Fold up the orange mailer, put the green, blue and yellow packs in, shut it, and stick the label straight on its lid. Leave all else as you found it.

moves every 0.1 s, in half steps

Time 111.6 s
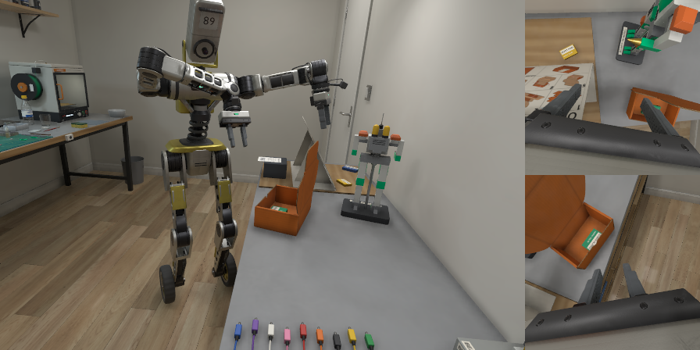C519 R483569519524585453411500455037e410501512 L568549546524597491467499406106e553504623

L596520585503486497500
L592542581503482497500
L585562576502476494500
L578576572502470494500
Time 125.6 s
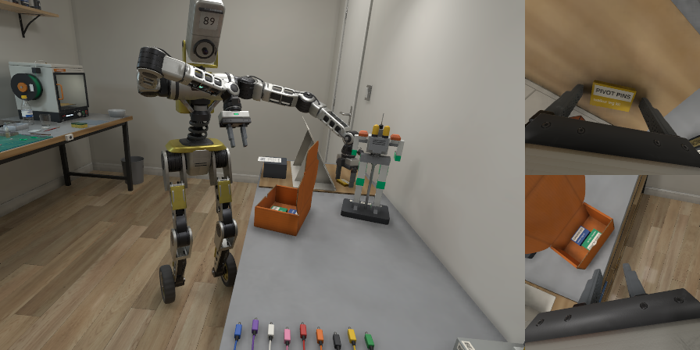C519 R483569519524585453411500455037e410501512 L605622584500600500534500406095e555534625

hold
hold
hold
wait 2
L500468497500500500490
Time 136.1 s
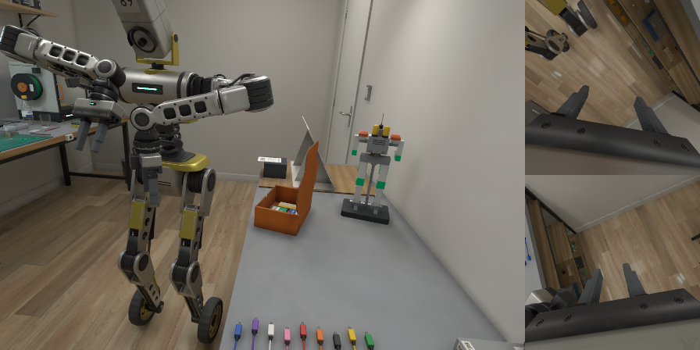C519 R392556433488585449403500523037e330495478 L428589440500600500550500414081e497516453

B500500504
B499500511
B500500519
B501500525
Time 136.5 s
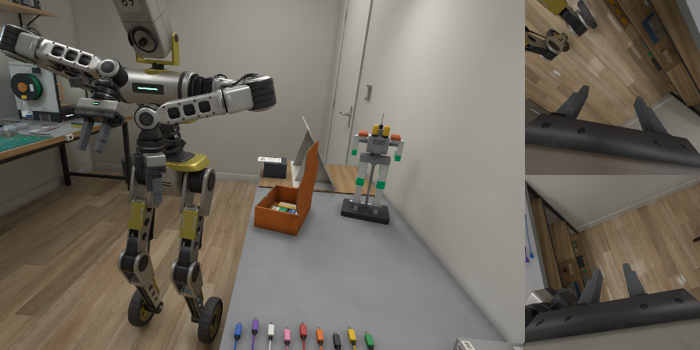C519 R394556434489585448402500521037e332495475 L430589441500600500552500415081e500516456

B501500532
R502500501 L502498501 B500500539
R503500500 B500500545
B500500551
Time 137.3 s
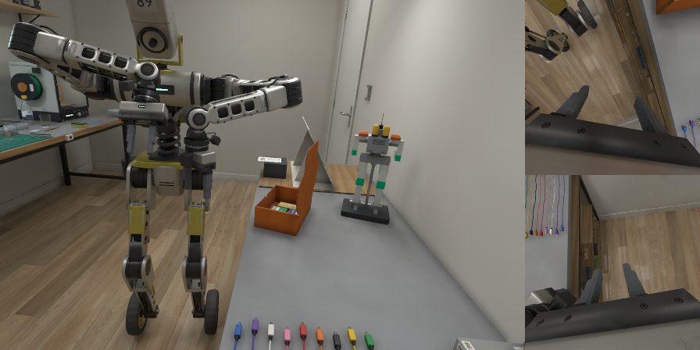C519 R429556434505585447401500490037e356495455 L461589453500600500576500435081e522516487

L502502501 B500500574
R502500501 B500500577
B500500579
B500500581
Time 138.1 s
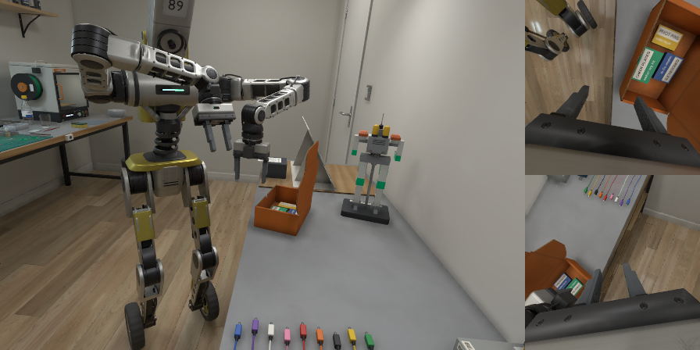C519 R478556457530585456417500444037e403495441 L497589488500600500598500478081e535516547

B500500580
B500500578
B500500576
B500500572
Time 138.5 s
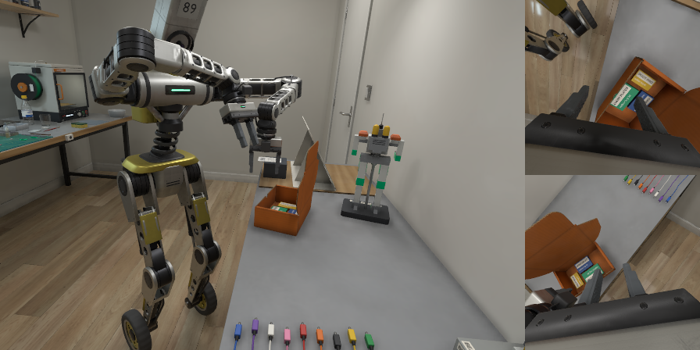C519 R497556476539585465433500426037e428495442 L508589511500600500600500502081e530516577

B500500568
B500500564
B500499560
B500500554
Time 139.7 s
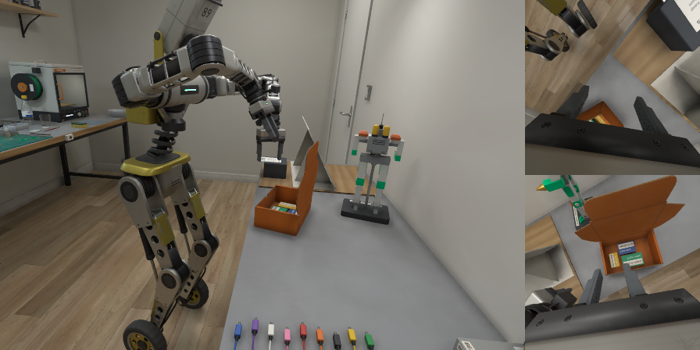C519 R515556513550585482466500406037e464495456 L512589550500600500592500540081e508516620

hold
hold
hold
hold
R500508500e500508500 L500508500e500508500
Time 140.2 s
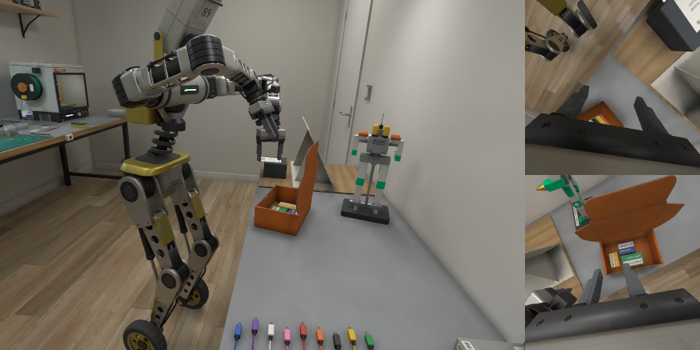C519 R515556513550585482466500406037e464495456 L512589550500600500592500540081e508516620

R500520500e500520500 L500520500e500520500
R500534500e500534500 L500534500e500534500
R500546500e502542501 L500546500e500542500
R500552500e503546500 L500552500e501546498
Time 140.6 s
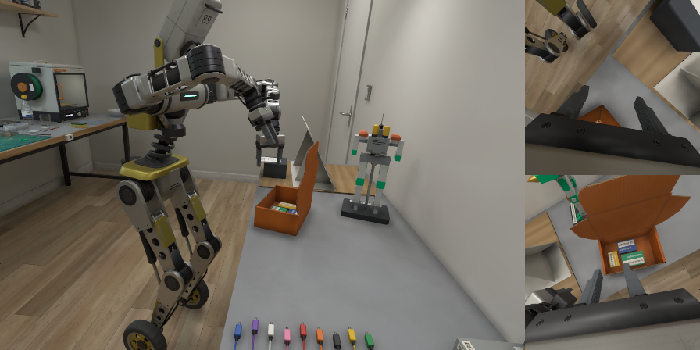C519 R515564513550585482466500406037e464501456 L512596550500600500592500540081e508523620

R500546500e502542501 L500546500e500542500
R500540500e500540500 L500538500e500540500
R500536500e500538500 L500536500e500538500
R500538500e500538500 L500538500e500538500
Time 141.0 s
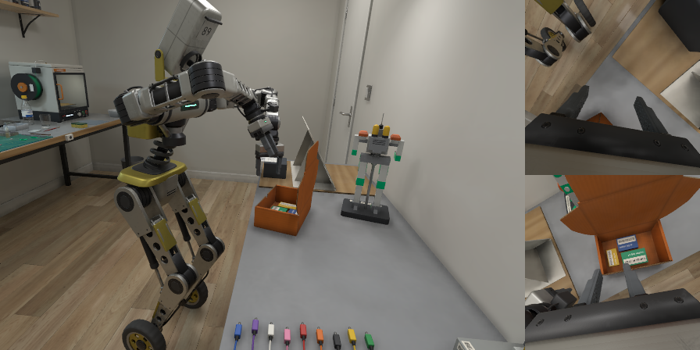C519 R515573513550585482466500406037e465511456 L512606550500600500592500540081e508532620

R500538500e500538500 L500538500e500538500
R500536500e500538500 L500536500e500538500
R500536500e500536500 L500536500e500536500
R500536500e500536500 L500536500e500536500
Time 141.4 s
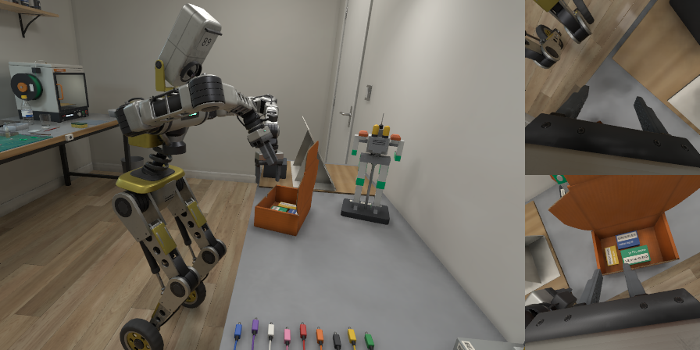C519 R515582513550585482466500406037e465519456 L512614550500600500592500540081e508540620

R500534500e500536500 L500534500e500536500
R500528500e497534500 L500530500e499532502
R500518500e496524499 L500518500e499524502
hold
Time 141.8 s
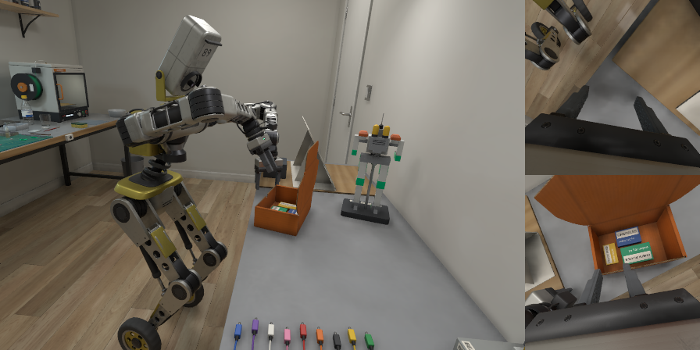C519 R515588513550585482466500406037e464526456 L512620550500600500592500540081e508547620

L500500500
hold
hold
hold
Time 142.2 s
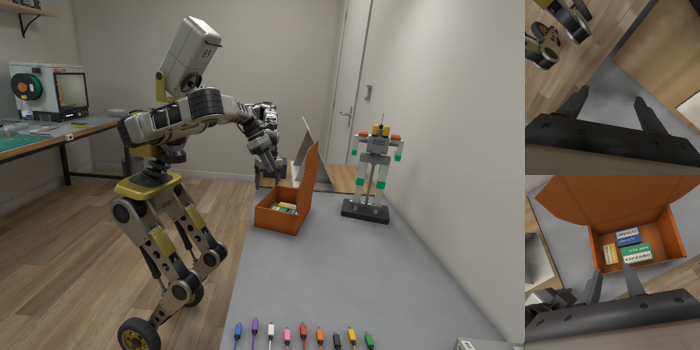C519 R515587513550585482466500406037e464526456 L512620550500600500592500540081e508547620

Le500490500
Le500470490
Le500452484
Le498446480
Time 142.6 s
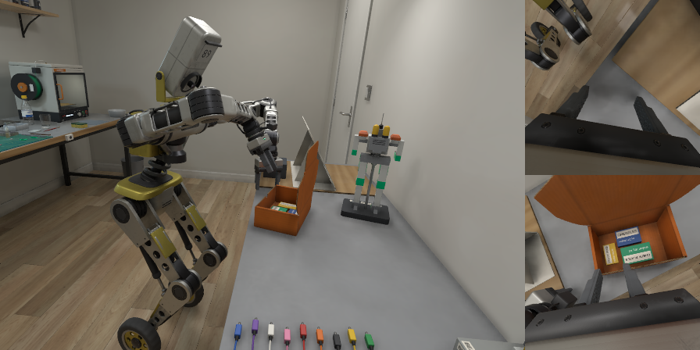C519 R515588513550585482466500406037e464526456 L512620550500600500592500540081e508541618

Le497446479
Le495446475
Le493444471
Le491446467
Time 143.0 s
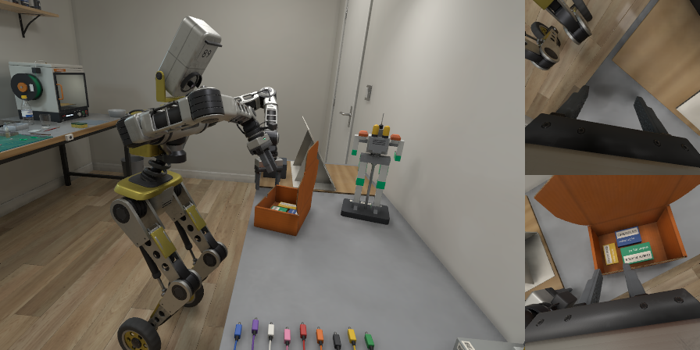C519 R515588513550585482466500406037e464526456 L512620550500600500592500540081e507529612

Le492460475
hold
hold
R488486474512512502500 L500468500e495502519
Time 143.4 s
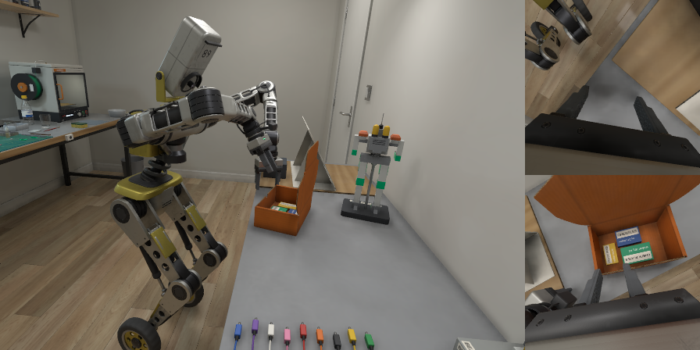C519 R515588513550585482466500406037e464526456 L512620550500600500592500540081e506524609

R475472446525526505500 L504436493499504502494e492508538
R467458421533540507500 L517418467492516504500e497518529
R470450405538548511500 L536414447485526506484e502512507
R479446397538552513500 L557412443482534506500
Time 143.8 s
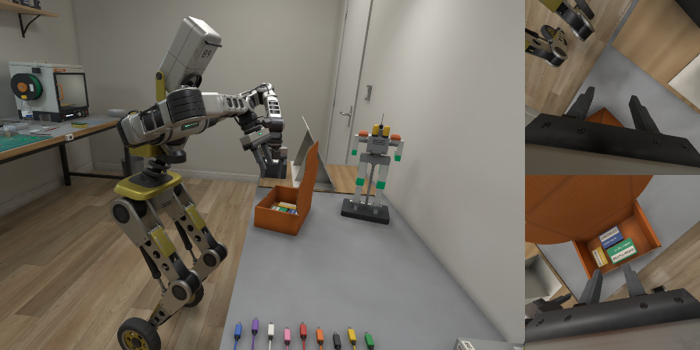C519 R509579497541590490441518421037e452526439 L517604544498600494595504530061e505526614

R488444395537554515500 L570414449479538506485
R501446395536554516500 L580418460476538504500
R514448395534554518500 L588420469476538501490
R527452395530556520500 L594426474476536501500
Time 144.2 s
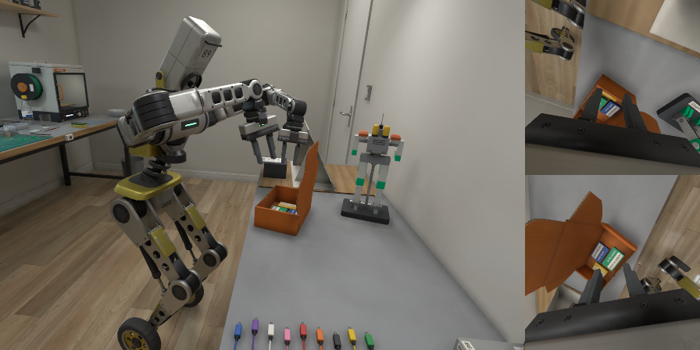C519 R508568476530595500416527453037e439528427 L531587535491598481599510504036e507528611

R539458400528556523500 L597434476477536499500
R551476410523552522500 L591454481478532498500
R559492422522548521500 L582472485480526496500
R564514441518546520500 L567494488484520497500
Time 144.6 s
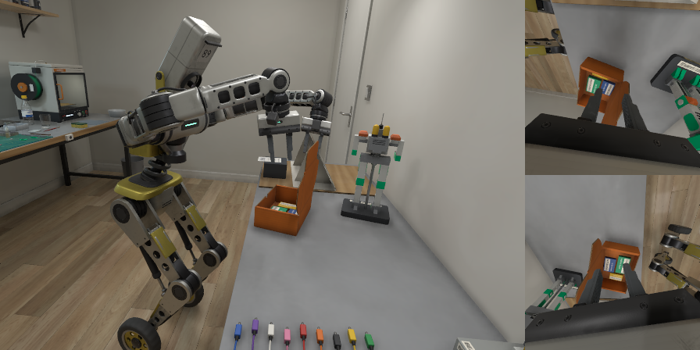C519 R519561453514598513401514501037e444529430 L553574530484593466596507475036e511532599

R565538465515544520500 L549514488487516497500
R557550485510538519500 L530520491491512495500
R541550500507530516500
R525536508504520511500 L503502500
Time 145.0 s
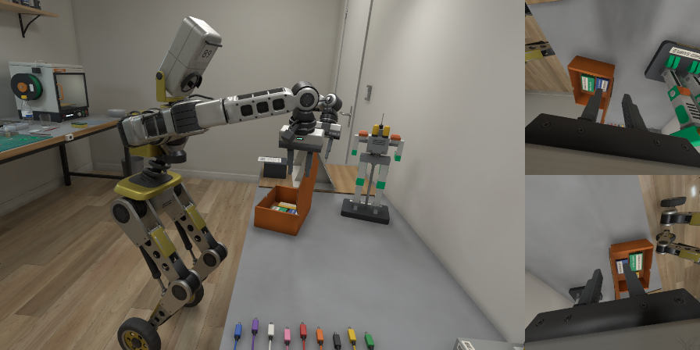C519 R531570449505598521405498530037e458533442 L560576528482591461594504465036e512536592

R511518506
R503506503500502500500
hold
R500500500
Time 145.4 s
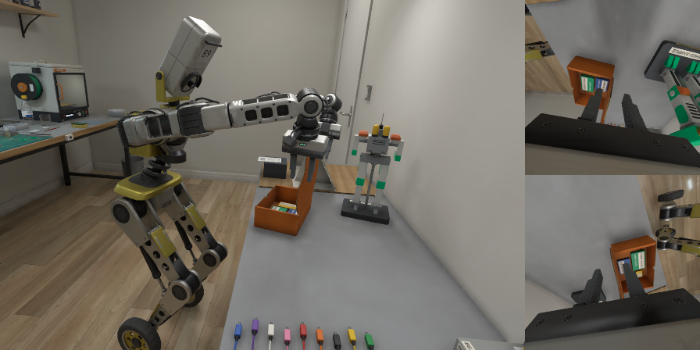C519 R532572449503598521406496534037e460534444 L560576528483591461594503466036e512536592

R500510503498500499500 L497512495
R498530506498502496500 L490536484500498497500
R498546509497502495500 L485556477498498496500e502514520
R498550512497502495500 L485562474497498495500
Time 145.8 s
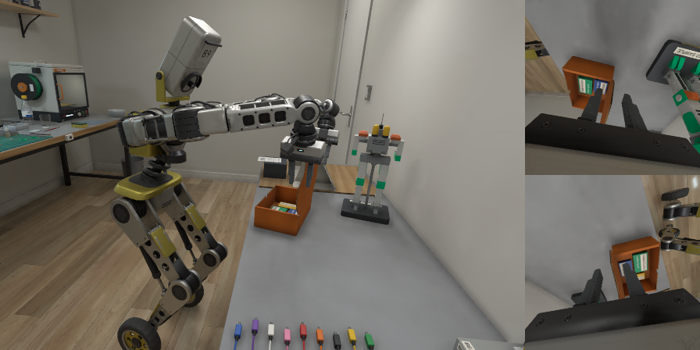C519 R532576450506598520406498535037e457537440 L559582526484591461594502466036e513538594

R498540512499502494463 L488548480497498495464
R498522506 L492524491
hold
L500500500
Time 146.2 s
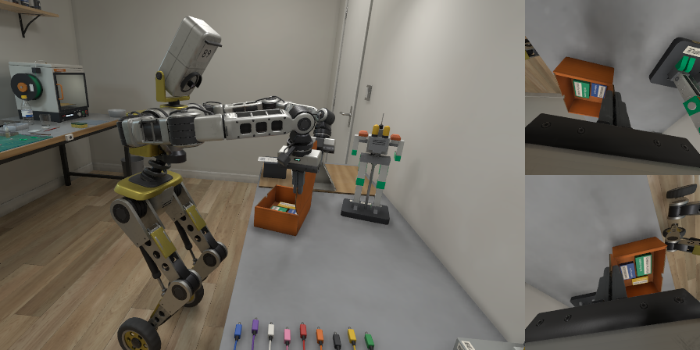C519 R531583452508598519407501536002e455539437 L557590523487591460595499467002e513540596

R500498500500506500500 L497500500502494501500
R496498502500516503500e493492496 L494500501500484503500
R491498505500532503500 L487500503500468503500
R484500510500550500500 L477500502502450501500
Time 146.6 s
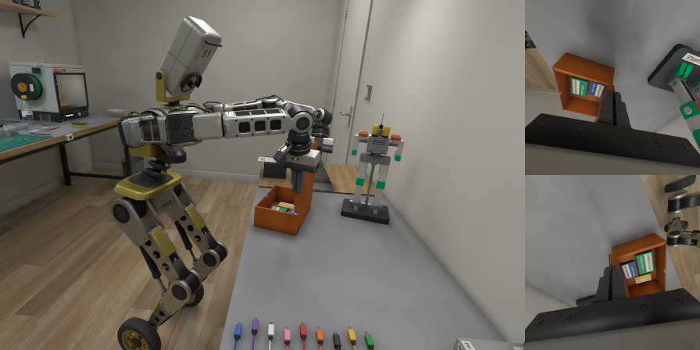C519 R530583452510598518412500548002e454538435 L555590523492590458598500480002e512539600

R480500515500564500500 L470500501502436501500
R481498520500570500500 L468500497502430501500e480456533
R484500523500572500500 L469500493502428501500e481448513
R487500523500570500500 L470500489502430501500e484448494
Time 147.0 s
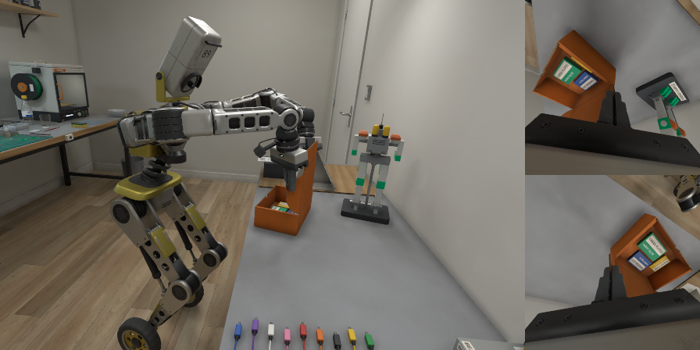C519 R526583456518598511447500585002e447536430 L549590523514590459595500531002e508530608

R491500524500568500500 L471500484502432501500e485446474
R494500526500568500500e501476511 L474500481502432501500e485446459
R497500526500568500500e509474518 L478500479502432501500e486450445
R500498526500566500500 L481500476500434503500e486456432
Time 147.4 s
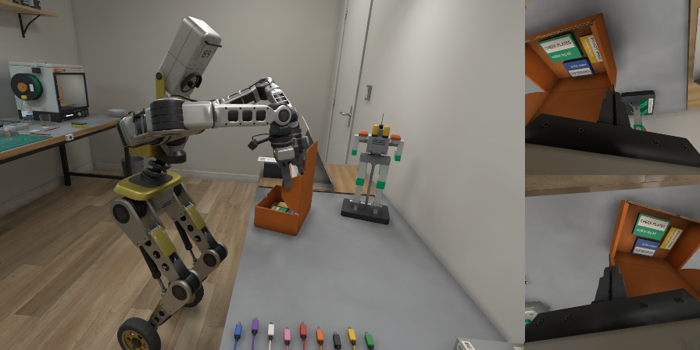C519 R525583461521598502490500599002e447531432 L544590519530590469571500570002e505519600

R502498525500564500500 L483500476502434501500
R505500525500562500500 L486500476502438501500
R501504521498550493500 L488504480497450495500
R490510515494526479500 L485512493492472481500e498498477
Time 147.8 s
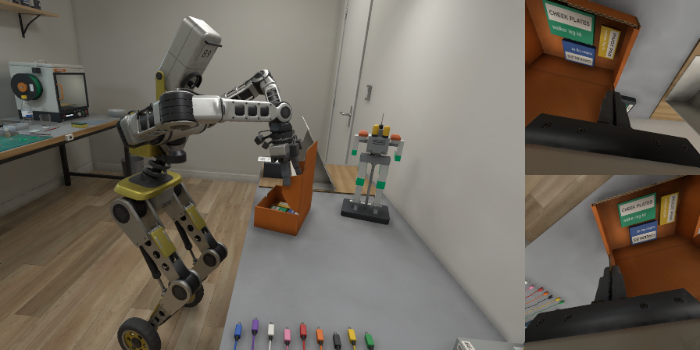C519 R525584467521597491540500592002e450527436 L540590514543590487528500596002e502512585

R477516509488508467500 L482520503488490467500e511514506
R471522510485502459500 L481526508486498460500e518526510
R468528510484502456500 L481530508484500456500e520534498
R470532509483502455500 L484532507486500454500
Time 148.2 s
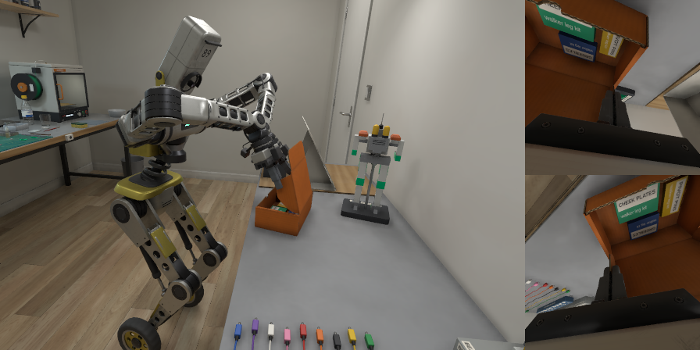C519 R519588469549585480543497590002e443526430 L536595515567571480525503597002e505517586

R475532508483500458500 L485532506486500457500
R481530505485496464500 L491528505489502463500
R486524501485490474500 L494522508496510471500
R488516495480482486500 L498516512506518477500
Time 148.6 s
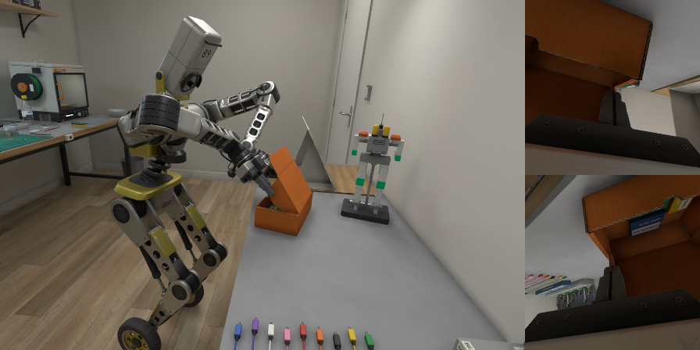C519 R514595470571565474538497593002e442530428 L534601516584547472530503595002e508525580

R492510494484482494514 L500510510510518485500
R497504497491490498500e496496499 L501506506506510492500e505508507
L500502503501502498500
R502500501499500502500
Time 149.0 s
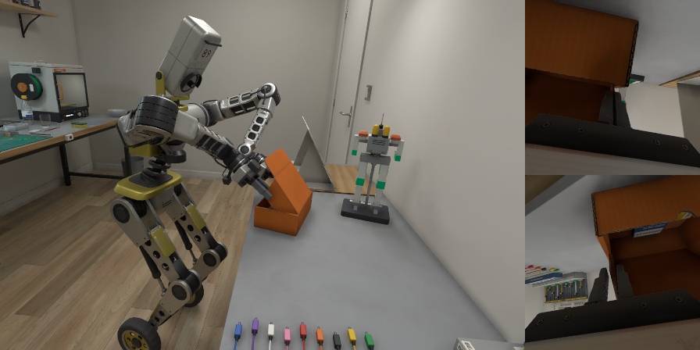C519 R513596470575561475530503595016e441531427 L534602518584542467538497592002e509526580

R494496501
R481484505
R472476508 L500502500
R470472511
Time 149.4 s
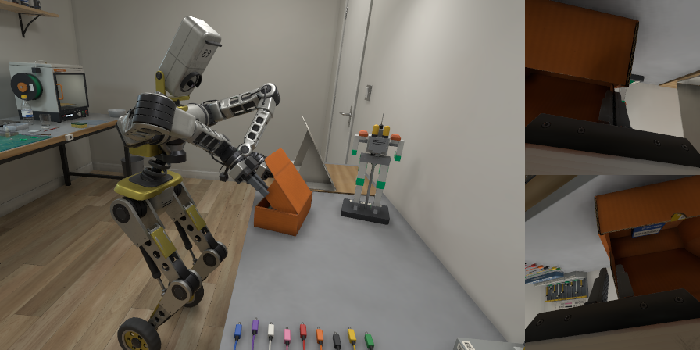C519 R510594471575561475530503595016e439529426 L534602518584542467538497593002e509526580

R472472508497496503504
R479472501491484511500
R484466494485470519510e446464490
R482458490478460523500e434458489
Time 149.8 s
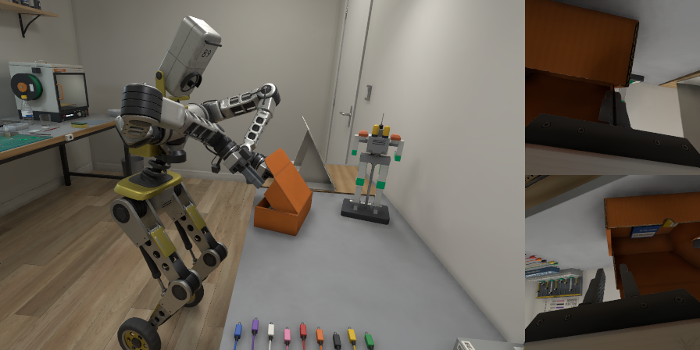C519 R505586471573565480517511598027e431523425 L534602518585542467538497593002e509526580

R487450494474454528508
R503448503473452530500
R524444512474452528508
R542442522474452528500
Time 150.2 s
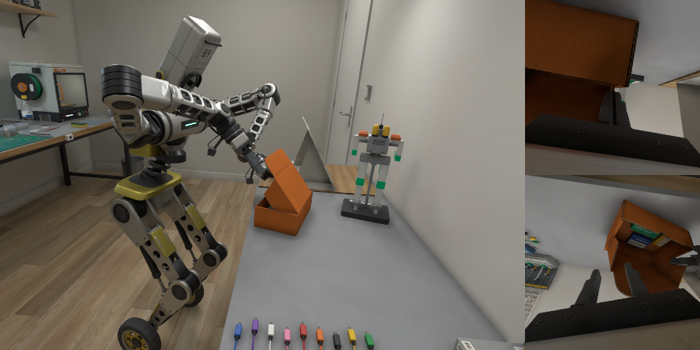C519 R505574472563577490478530593043e423515426 L534602518585542467538497593002e509526580

R554442526473452530509
R557442529473450530500
R557446531474450528507
R554456535474450528500
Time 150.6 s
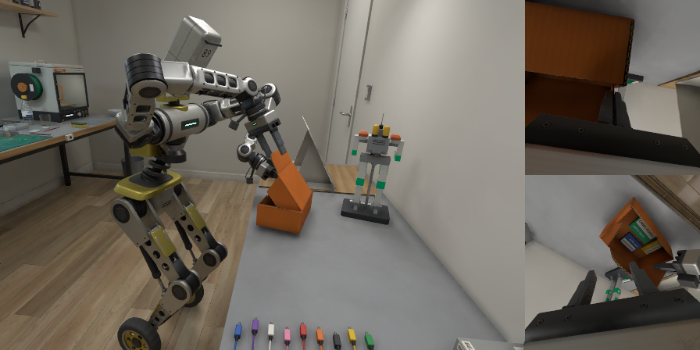C519 R517562478547588494440537571060e435509436 L534602518585542468537498593003e509526581

R549476538476452527500
R541504544478458523500
R532522542480466518500
R524524533484474513500
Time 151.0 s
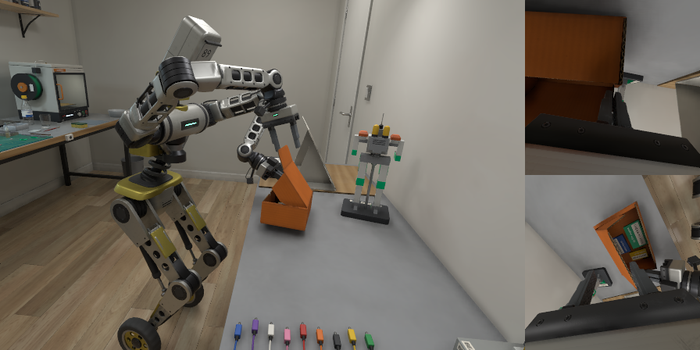C519 R525561487532594492415533540060e450510449 L534602518585542468536498593004e509526581

R518518520491482508500
R509510508
R504504501498500499500
hold
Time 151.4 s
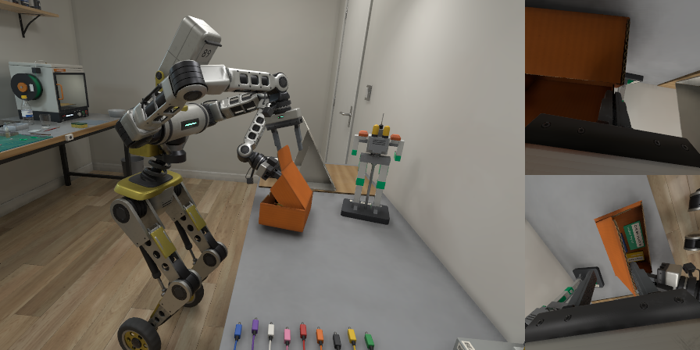C519 R527563490528595490410530531060e453511453 L534602518585542468536498593003e509526581

hold
R493506499
R482512503
R475516505
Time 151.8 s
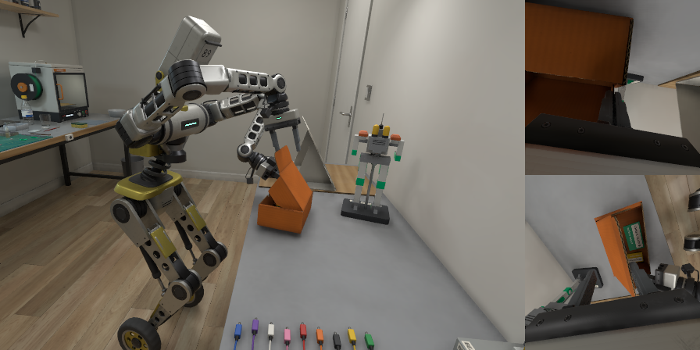C519 R525564491529595490410530531060e452511452 L534602518585542468537498593003e509526581

R476516507e485492493
R475514505
R476510507
R482494506
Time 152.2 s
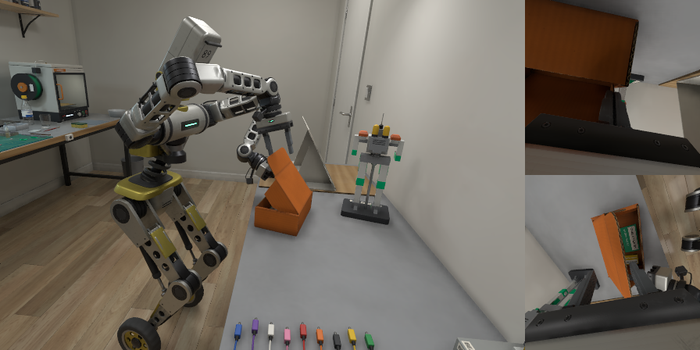C519 R520567493529595490411531532059e450509451 L534602518585542467538497593002e509526580

R489476504
R498460499
R508454496
R507470498
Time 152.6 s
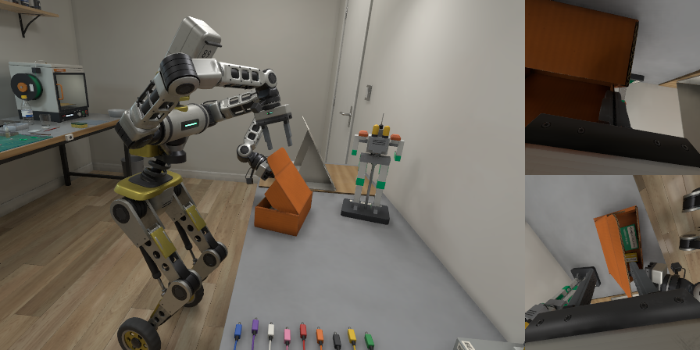C519 R519560493529595490411531532059e448507451 L534602518585542467537497593002e509526580

hold
hold
hold
R534498487
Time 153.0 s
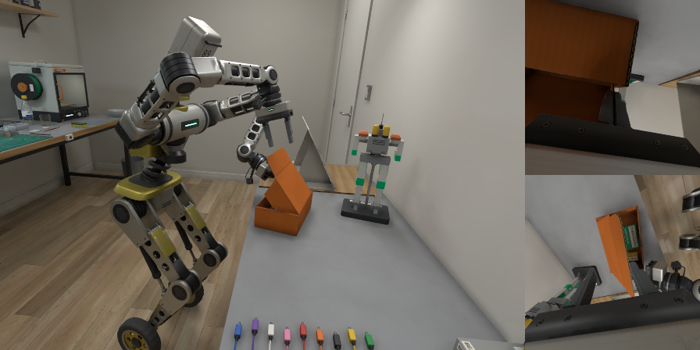C519 R520558492529595490411531532059e448507452 L534602518585542467537497593002e509526580

R563500477
R548522483
R514540496
R479546506
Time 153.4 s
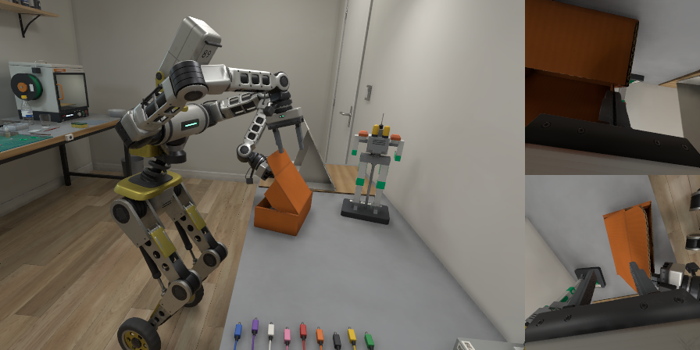C519 R528564490529595490410531532059e453511453 L534602518585542467538497593002e509526580

R460544514500500500500e486494483
R462544515502500504500
R473546511504500508500
R485554506502500510500
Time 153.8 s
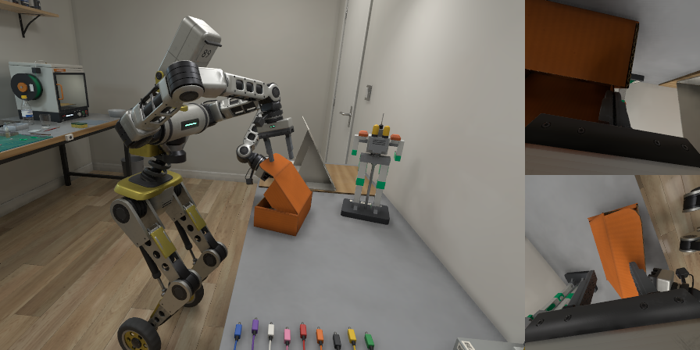C519 R520573492526596491410528533059e452511450 L534602518585541467538497593002e509527580

R494558501502500510500
R505556497502500510500
R515548494502500507490
R518538494
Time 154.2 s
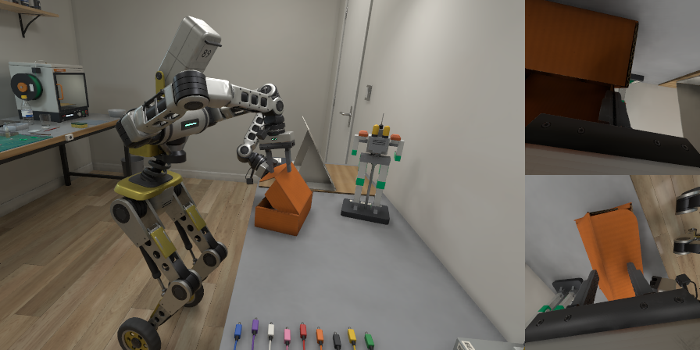C519 R521583492520598493408521533050e456517450 L534602518585542468537497593002e509526580

R519530492498500496487
R516524493494500485500
R518522491490500474483
R518518491488500467500
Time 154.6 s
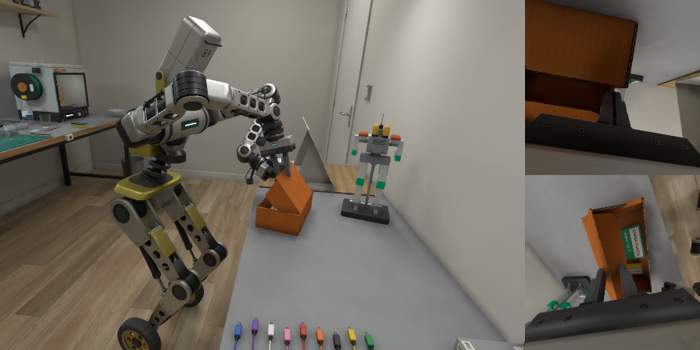C519 R525586491534593488412536531024e456517450 L534602518585542468537496593002e509527580

R514520493489500470500e491482508
R509516495492500481500
hold
hold
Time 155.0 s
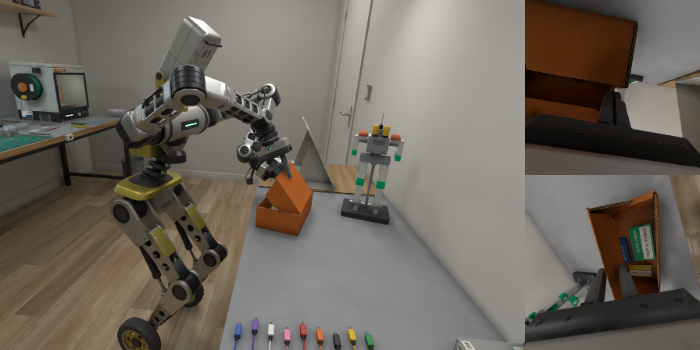C519 R526587490545588484417547529024e454514451 L534602518585542468537496593002e509527580

R503506497502502501500 L498500499499502502512
hold
hold
hold
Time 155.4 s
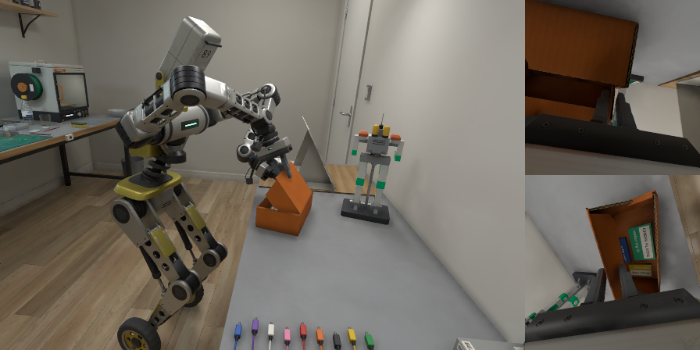C519 R526587490545588485417547530024e454514451 L534602518585542467537497593014e509527580

L499500502502500501500
L481498508504500511500
R501508498498500499500 L463498514508500522500
R494522501495502488500 L455498517510500526500e489468522
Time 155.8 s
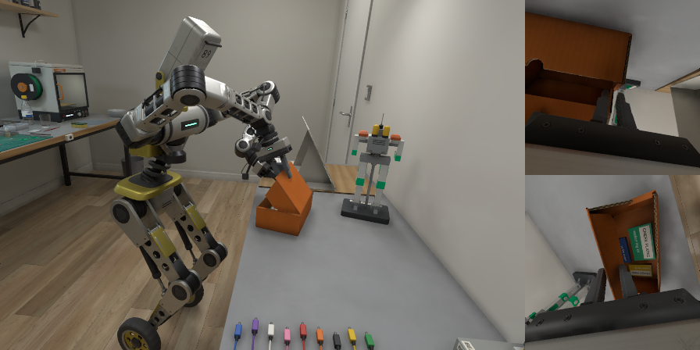C519 R526588490545588484417548529024e454514451 L529602519581550469538497593014e508524583

R485538503491502477500 L458498522510502526500e489470530
R481546505489500473500 L482496547513504529500e497488586
R482548506490500471500 L505496569514506530500e497510630
R489548504490500474500 L509498549508504519500e495514594
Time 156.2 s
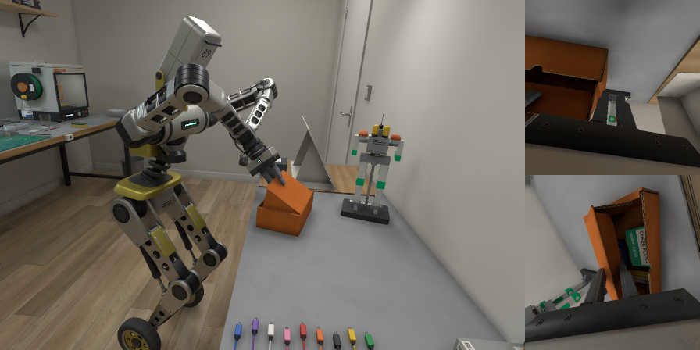C519 R522596492562576478429565525024e456513454 L525601529567568472541497591014e506521600

R492544504494500482509 L503500515502502507500e497508532
R489528501502500507500
R489510501510500532510
R487502503516502544500
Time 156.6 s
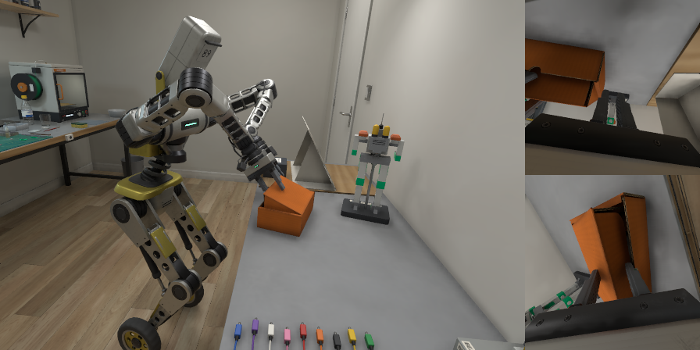C519 R519601492559578479426563526045e457515454 L525601531565571472542498591014e506522604

R488500505517502545513
R484500507516500544500
R482502509515498541515
R480506509513500534500
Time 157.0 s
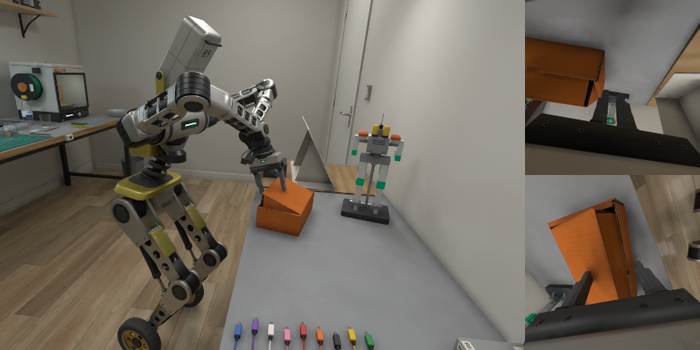C519 R516601494528596490410529532074e457518451 L525601531565571472541497591014e506522604

R481508508511500527500
R482518506508500522500
R487524503504500517500
R492526501503500513500
